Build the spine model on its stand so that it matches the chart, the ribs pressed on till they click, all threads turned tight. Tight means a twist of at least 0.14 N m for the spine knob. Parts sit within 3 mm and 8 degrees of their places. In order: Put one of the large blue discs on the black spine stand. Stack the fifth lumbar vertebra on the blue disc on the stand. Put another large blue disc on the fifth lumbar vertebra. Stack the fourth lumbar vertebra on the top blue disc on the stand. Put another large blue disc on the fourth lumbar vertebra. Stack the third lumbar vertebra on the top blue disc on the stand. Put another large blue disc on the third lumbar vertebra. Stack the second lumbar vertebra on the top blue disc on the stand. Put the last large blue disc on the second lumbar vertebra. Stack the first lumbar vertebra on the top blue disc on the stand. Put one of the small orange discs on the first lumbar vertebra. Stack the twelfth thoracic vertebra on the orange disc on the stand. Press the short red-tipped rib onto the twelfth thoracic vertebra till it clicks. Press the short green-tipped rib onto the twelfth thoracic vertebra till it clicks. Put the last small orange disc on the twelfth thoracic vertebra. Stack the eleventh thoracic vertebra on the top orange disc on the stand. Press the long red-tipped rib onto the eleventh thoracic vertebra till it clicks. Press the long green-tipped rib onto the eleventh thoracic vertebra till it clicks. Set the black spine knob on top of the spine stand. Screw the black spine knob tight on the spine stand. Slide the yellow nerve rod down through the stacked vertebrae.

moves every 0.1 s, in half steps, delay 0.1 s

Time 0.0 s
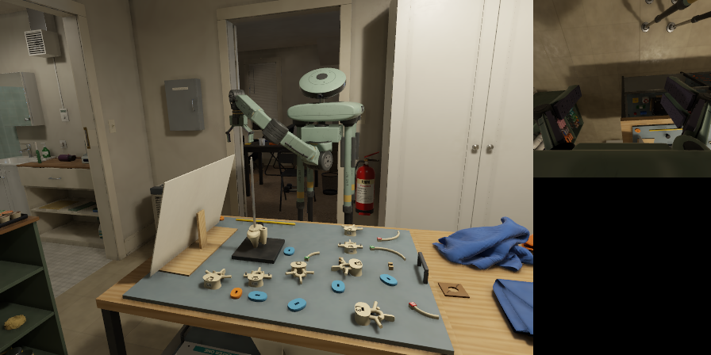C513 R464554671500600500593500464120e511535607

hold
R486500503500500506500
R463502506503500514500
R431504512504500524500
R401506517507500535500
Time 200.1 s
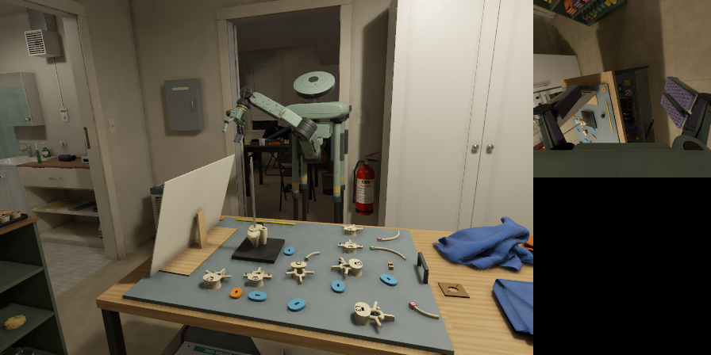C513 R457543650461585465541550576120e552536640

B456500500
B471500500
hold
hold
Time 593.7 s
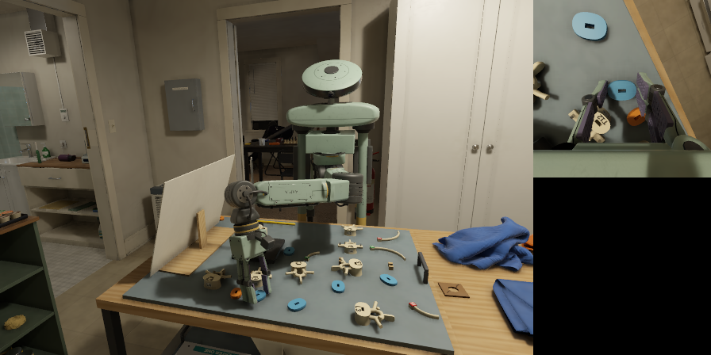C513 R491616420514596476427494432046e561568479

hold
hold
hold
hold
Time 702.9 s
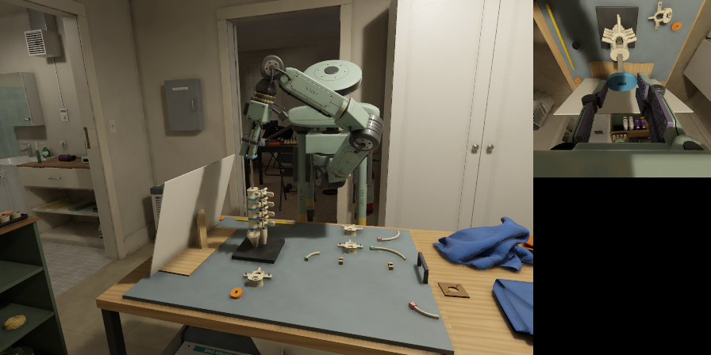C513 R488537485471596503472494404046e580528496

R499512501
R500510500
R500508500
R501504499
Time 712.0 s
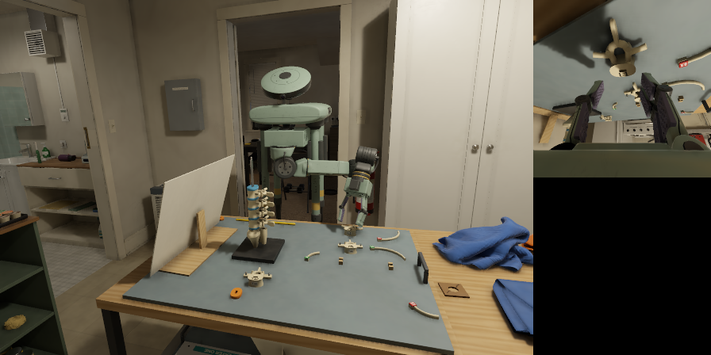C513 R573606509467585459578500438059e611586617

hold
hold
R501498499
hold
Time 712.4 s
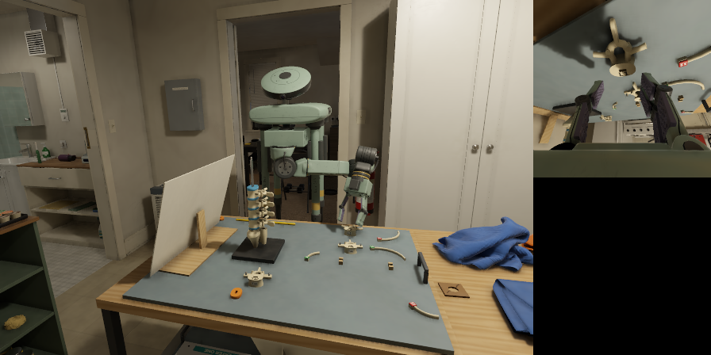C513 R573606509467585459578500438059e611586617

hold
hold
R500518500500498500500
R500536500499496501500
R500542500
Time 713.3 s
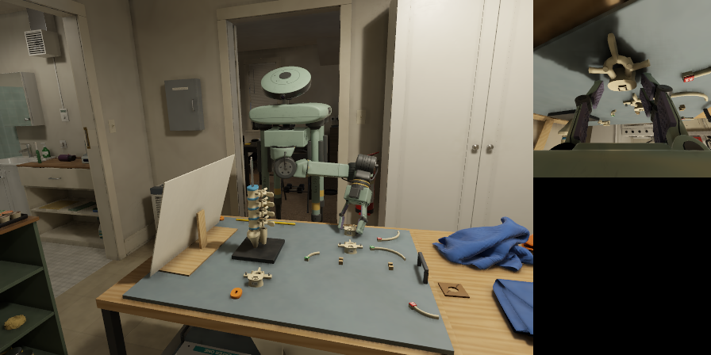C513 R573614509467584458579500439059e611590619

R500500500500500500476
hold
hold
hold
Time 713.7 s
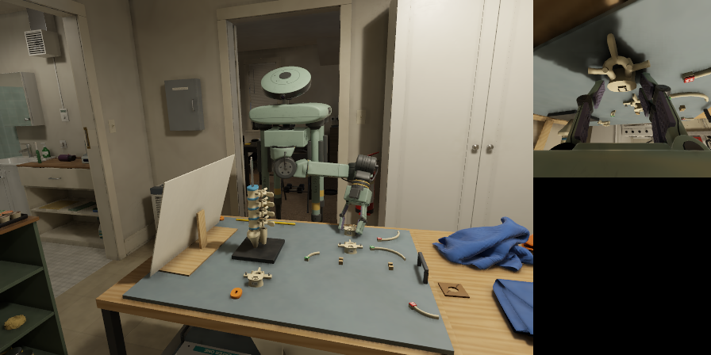C513 R573614509467584458579500439049e611590619

hold
hold
hold
hold
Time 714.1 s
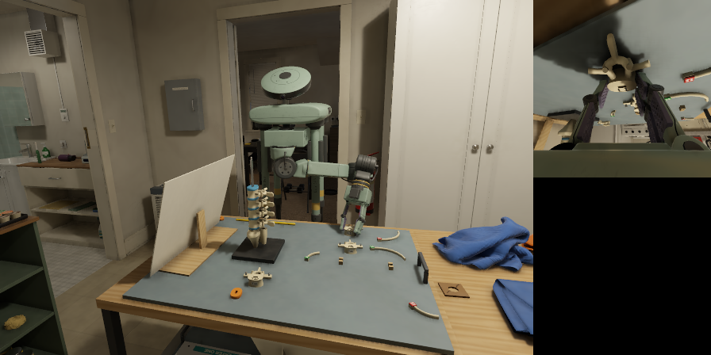C513 R573614509467584458579500439043e611590619

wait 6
R487478504501504499500
R469454508503510497500
R439428515504520493500
R418418522506530492500
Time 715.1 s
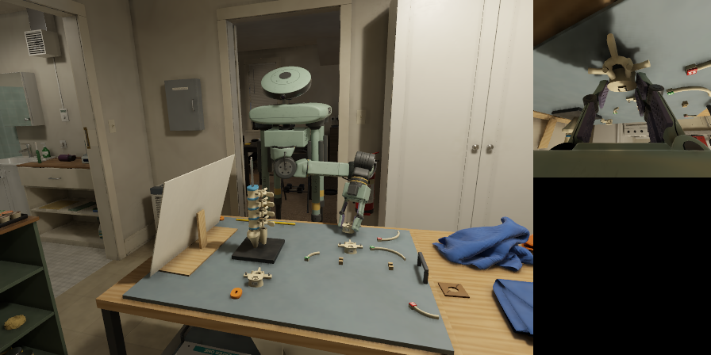C513 R569608510467585460576500435043e611584616

R401412525506536492500
R397412526504538493500
R395414528506538494500e482442433
R392414528507540496500
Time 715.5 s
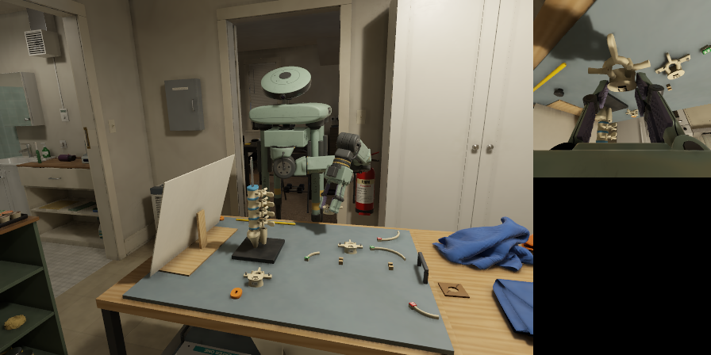C513 R549590515464589472558497418043e609570604

R391416526506540497500
R391416526504542499500
R391418529503542500500e458422440
R390418528504542501500e451420442
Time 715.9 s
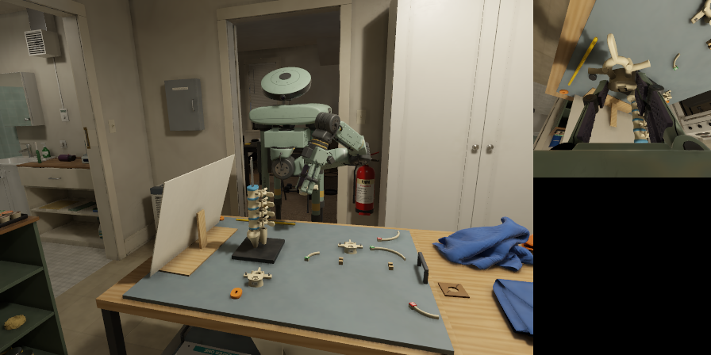C513 R527573521460591486532499405043e602557590

R388416529503540503500e444434435
R390420528503540506500
R390420528503540506500
R392420528501540507500
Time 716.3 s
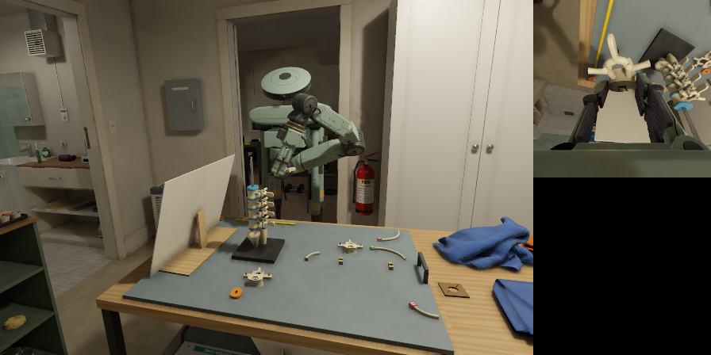C513 R507558526457590498507501400043e592547579

R390420528501540510500e417470422
R388420529501540510500e407478420
R390422528500540511500
R395426528501538513500
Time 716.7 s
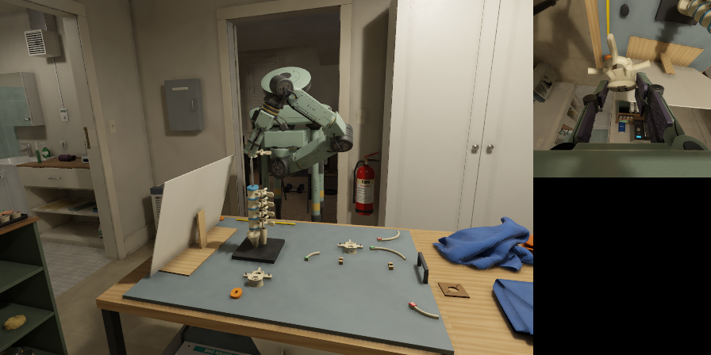C513 R481539533454588514475502403043e570538561

R412438522500530511500
R438458514500520508500
R467478507500510506500
hold
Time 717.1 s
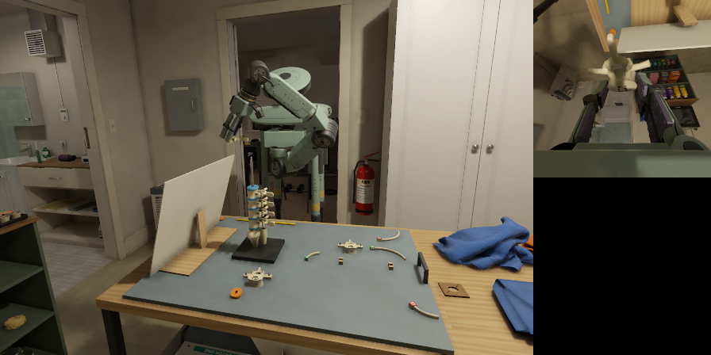C513 R465527538452584524456500410043e556533555

hold
hold
hold
B501501500
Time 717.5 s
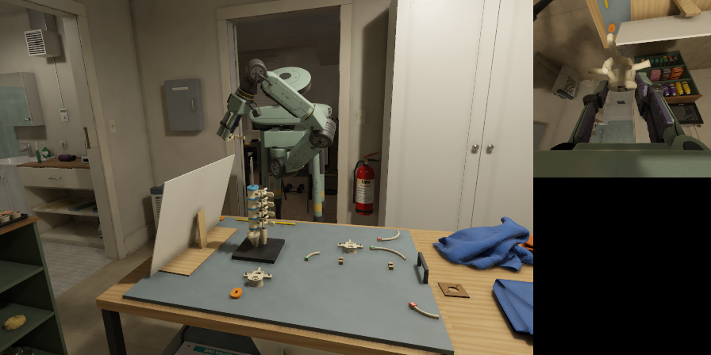C513 R464527538452584524455500411043e556533555

B505505500
B512511500
B522520500
B530528501
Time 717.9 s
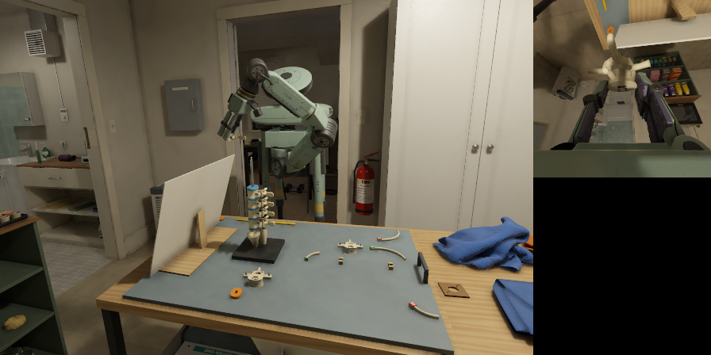C513 R467527533452584524455500410043e559533550

B537534501
B541538501
B543540500
B543539500
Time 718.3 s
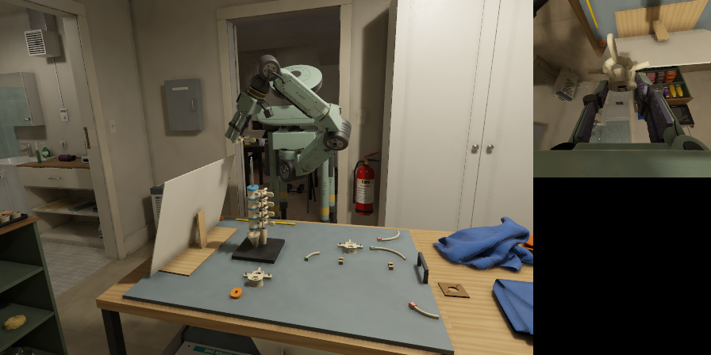C513 R476527515452584524456500410043e566533535

B540537501
B537534501
B531529501
B524522500
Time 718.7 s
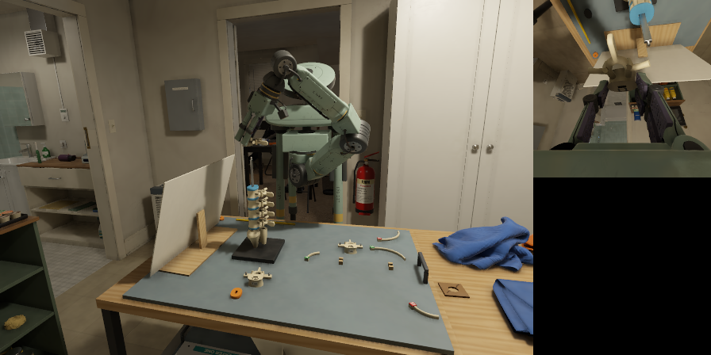C513 R487527492451584524456500410043e578533511

B515514500
hold
hold
hold
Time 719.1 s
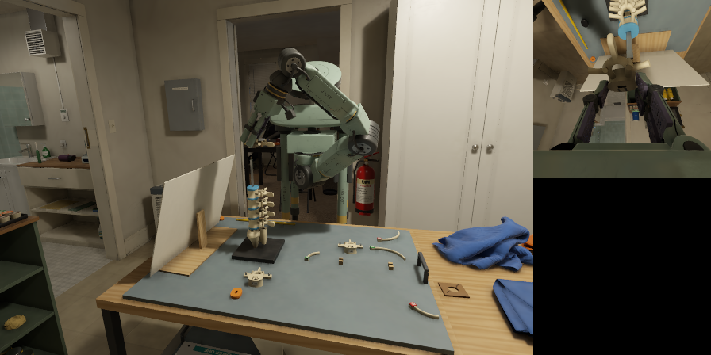C513 R490527488451584524456500410043e581533506

hold
hold
hold
hold
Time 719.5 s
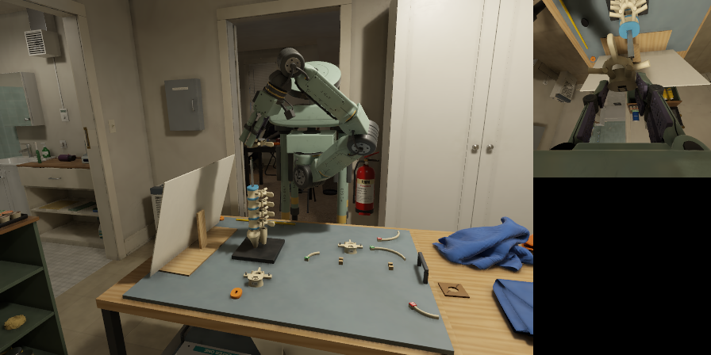C513 R489527488452584524456500410043e581533506

R504504499
R508506497
R508506497
R503502500
hold
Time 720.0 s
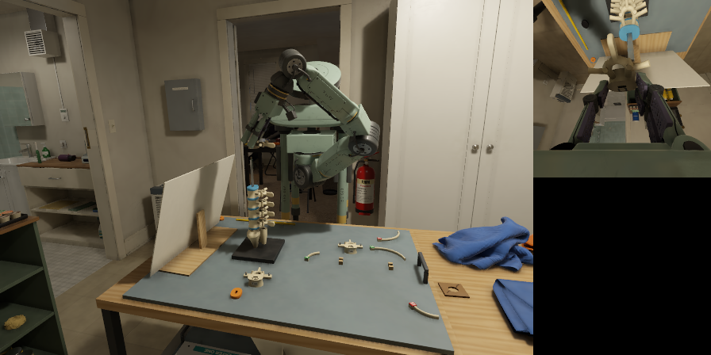C513 R491528488451584524456500410043e582534506

hold
hold
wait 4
R493508493
R487518484
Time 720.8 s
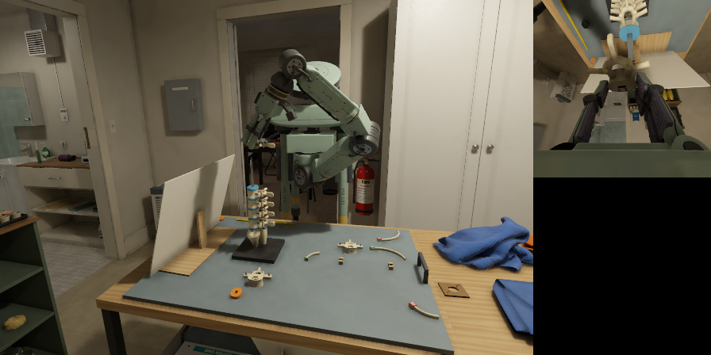C513 R490529487451584524456500410043e582534506

R486526480
R490524484
R496516493
hold
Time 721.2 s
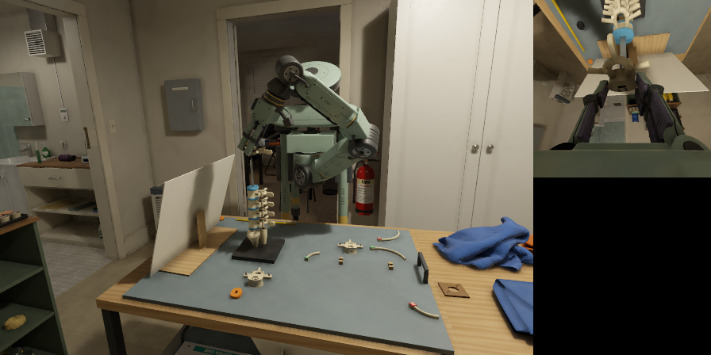C513 R488533484452584524456500410043e581536504

hold
hold
R501502499
R500506500
R500508500
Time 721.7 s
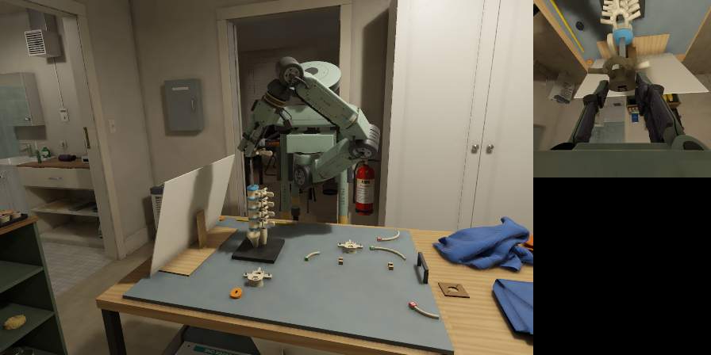C513 R488534484452584524456500410043e581536504

hold
R501502499
R503502500
hold
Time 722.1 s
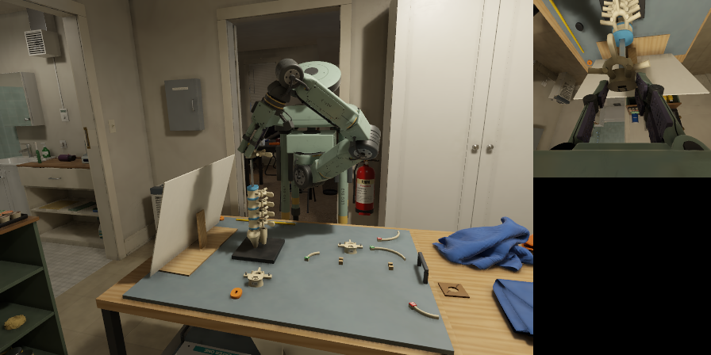C513 R488535484452584524456500410043e582537504

hold
R501502499
R500506500
R500510500
R499512501
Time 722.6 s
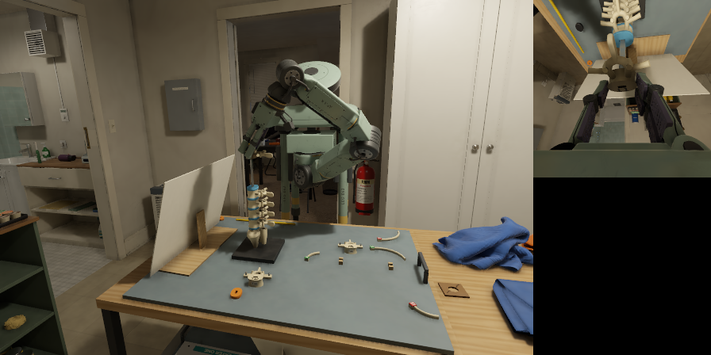C513 R488536484452584524456500410043e582538504

R499510501
R500506500
R501504499
hold
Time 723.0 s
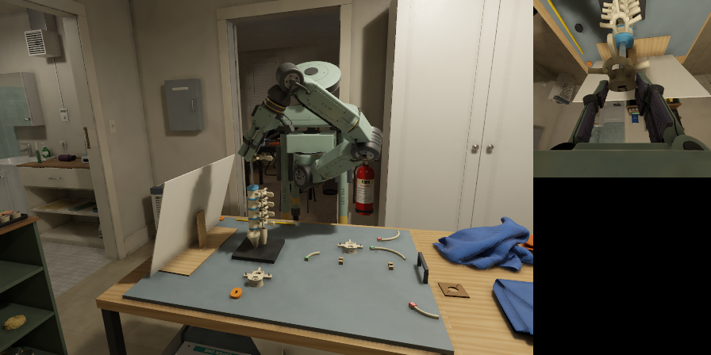C513 R488537484451584524456500410043e583538504

hold
R499500499
R499502499
R500506500
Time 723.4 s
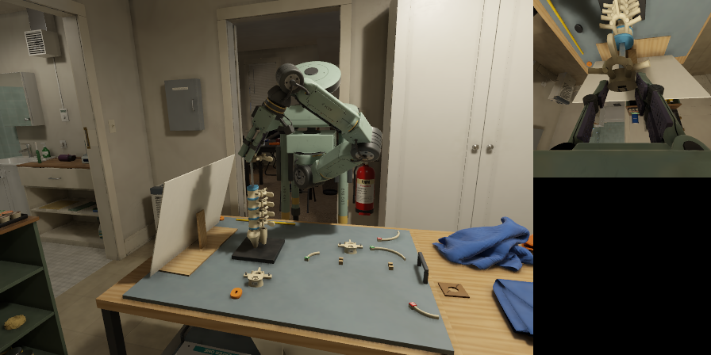C513 R488538484452584524456500410043e583539504

R501508501
hold
hold
hold
R500520500
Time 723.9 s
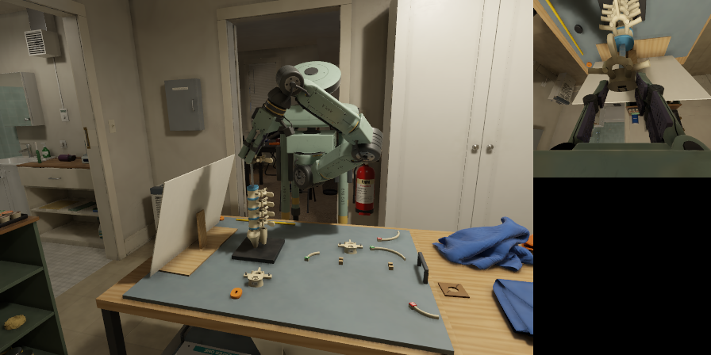C513 R488539484451584524456500410043e584539504

R500544500
R500568500
R501580499
R500568500e520542492
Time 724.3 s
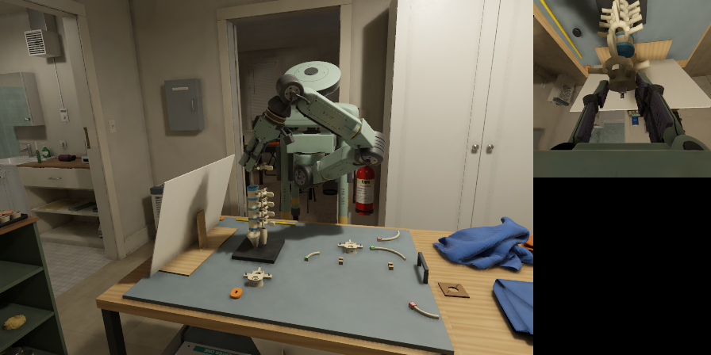C513 R488549484452584524456500410043e588545503

R500548500
R500526500
R500508500500502500515
hold
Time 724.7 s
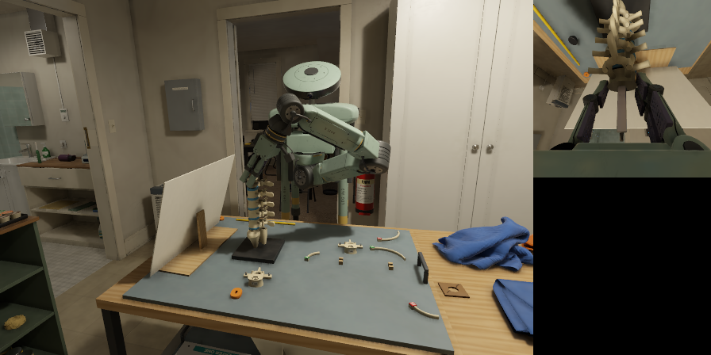C513 R488558484451584524456500410044e590550502

hold
R500500500
hold
hold
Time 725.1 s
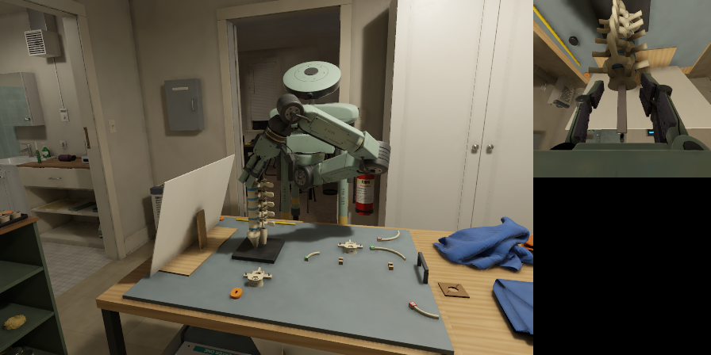C513 R488558484452584524455500411058e590550502

R511482494
R527464485
R544456462499498501500
R548466438497498503495
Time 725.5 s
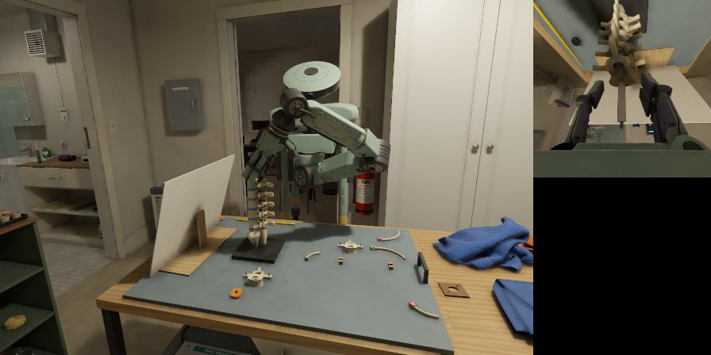C513 R491553482452584524455500411058e590548503

R530488408493498507500
R500516390490498510493
R478546390490494507500
R469566395491490506500
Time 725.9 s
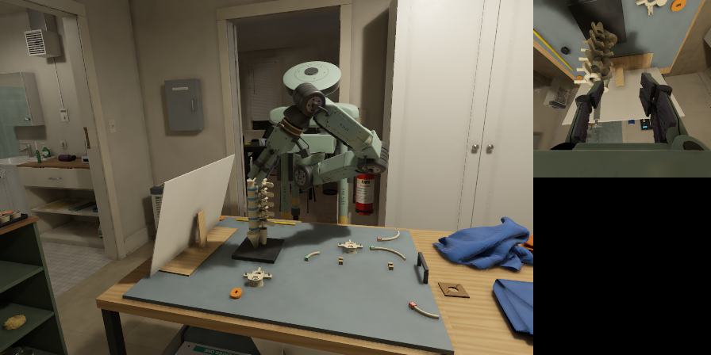C513 R495554460446582519457493410058e586550500

R466582409492486503500
R465594419493484501500e480546474
R465602428494484500500
R465608433496484499500
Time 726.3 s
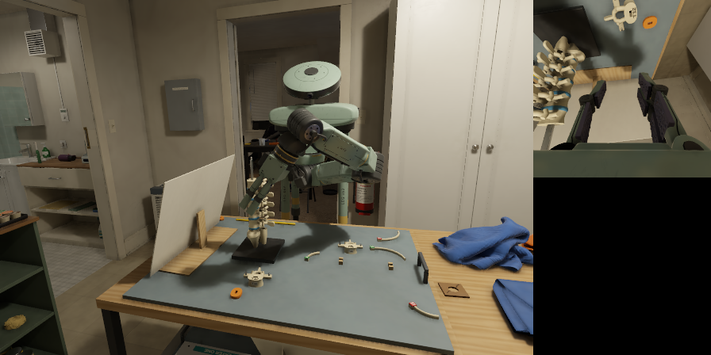C513 R488572443444582511466489407051e581559494

R466608440497482497500
R465608442497482497500
R466608443497482497500
R468606448497484497500
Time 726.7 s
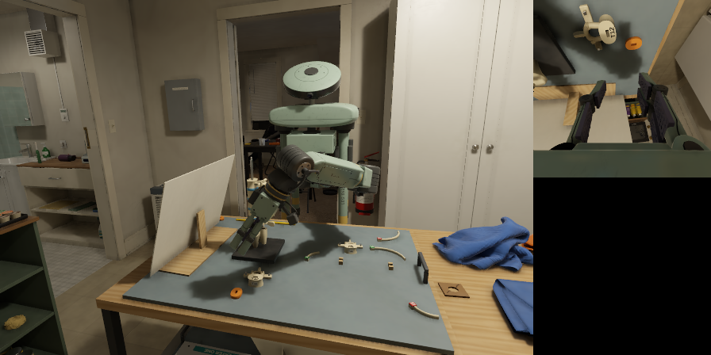C513 R482591433445583504475489404051e578565492

R475584460499486499500
R482560473499490499500
R489532486
hold
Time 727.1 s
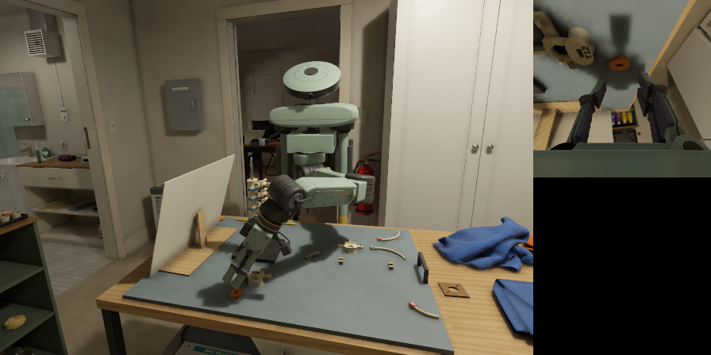C513 R477607425446584499483489402051e573572489

R500502500
hold
R500504500
R500518503
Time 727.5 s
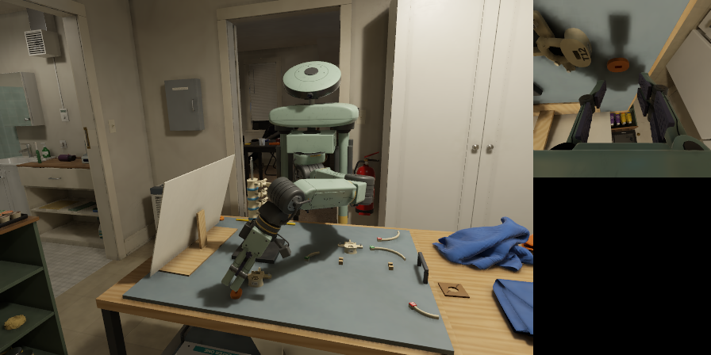C513 R477607425446584499484488402051e573573489

R500534506500502500500
R501542504500504500500
R500536503
R500522503
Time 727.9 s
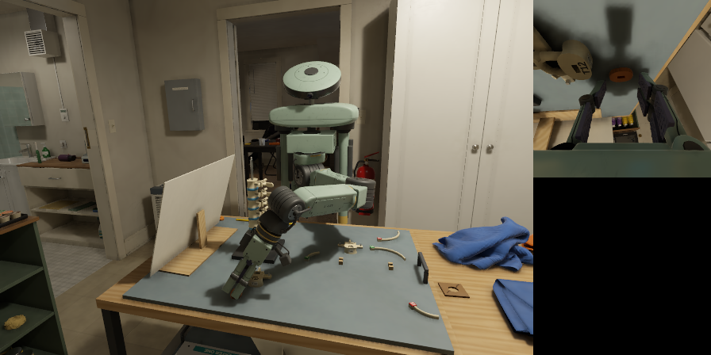C513 R478615426446584500482488402051e574576489

hold
hold
R500500500499500499478
hold
hold
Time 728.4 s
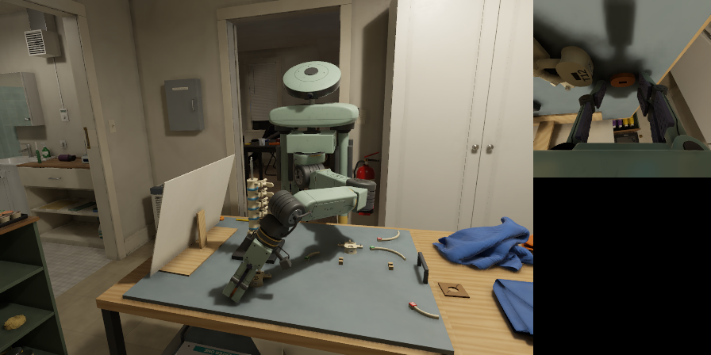C513 R478616426446584500482488402051e574577489

hold
hold
hold
hold
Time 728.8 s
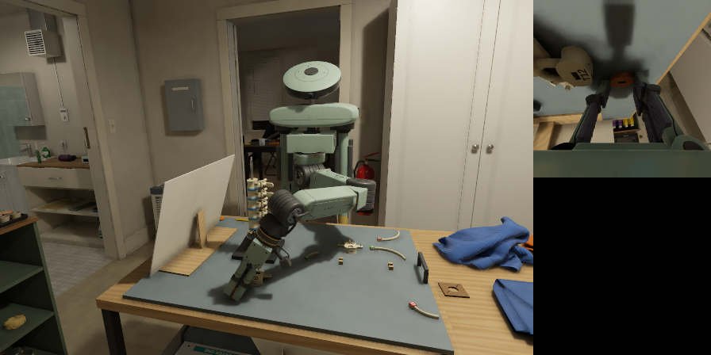C513 R478615426447584499482487402037e574576489

hold
R500502500501500501490
hold
hold
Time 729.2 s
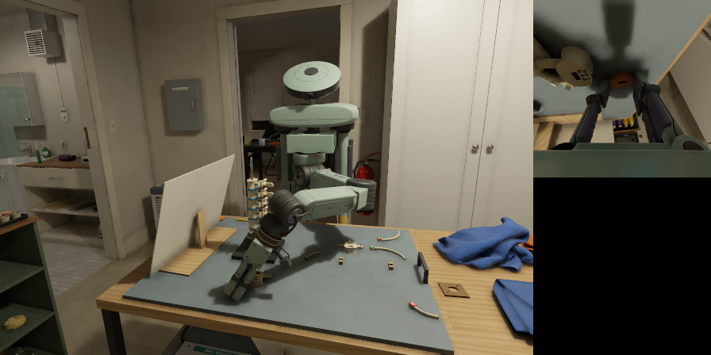C513 R478615426446584499482488402037e574577489

hold
hold
R500478506
R501450513500502500500
R504414530501504501500e507464504
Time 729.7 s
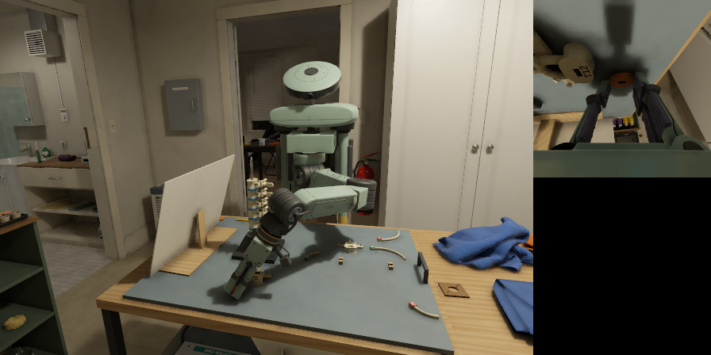C513 R478611427446584500481488403037e575574489

R507394544503504503500e516458510
R510386555503504503500e518450513
R511382562506506503500e518450516
R511382568506508503500
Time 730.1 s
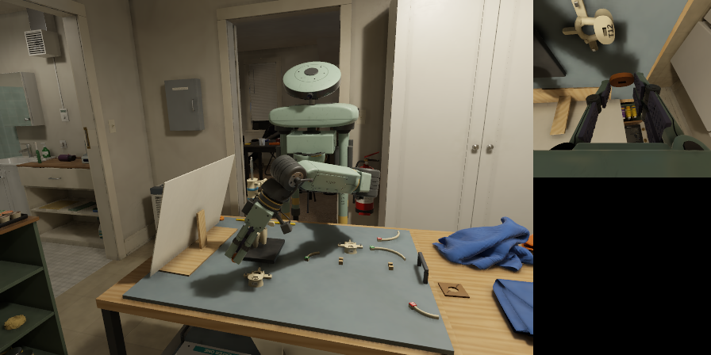C513 R480589438444583503479489403037e579565492

R511384571504508504500
R511388571504508504500
R512386572506508506500
R511388574507508504500
